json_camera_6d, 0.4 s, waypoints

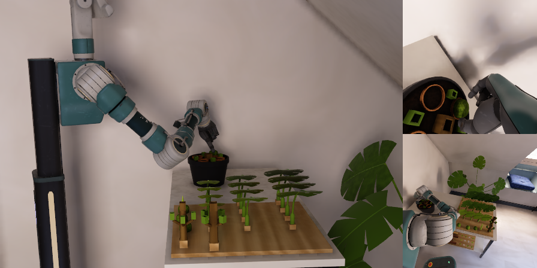R 44 60 2131, 42 88 20, -9 -18 98, 27, tips 15 17 124, 15 76 125, 6 43 74, -10 40 66, -21 39 59. Base. Camera 594, -2 -98 -19
{"arm": {"position": [0.044, 0.060, 2.131], "rotation": [-0.902, 0.432, -0.001, -0.088, -0.180, 0.980], "gripper": 0.027, "thumb": [0.015, 0.017, 0.124], "index": [0.015, 0.076, 0.125], "middle": [0.006, 0.043, 0.074], "ring": [-0.010, 0.040, 0.066], "little": [-0.021, 0.039, 0.059]}, "base": [0.000, 0.000, 0.000]}

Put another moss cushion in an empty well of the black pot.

{"arm": {"position": [0.035, 0.027, 2.098], "rotation": [-0.901, 0.434, -0.009, -0.098, -0.182, 0.978], "gripper": 0.031, "thumb": [0.015, 0.014, 0.124], "index": [0.014, 0.079, 0.126], "middle": [0.006, 0.043, 0.074], "ring": [-0.010, 0.040, 0.066], "little": [-0.022, 0.039, 0.059]}, "base": [0.000, 0.000, 0.000]}
